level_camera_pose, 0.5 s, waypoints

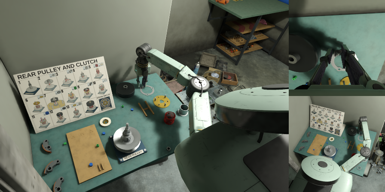R 39 821 928, 0 100 -1, 91 0 41, 26. Base. Camera 1699, 5 71 71, 100 -7 0
R510705482500600499591500541026 B500500500

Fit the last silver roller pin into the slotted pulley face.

R510707482500600500592500540026
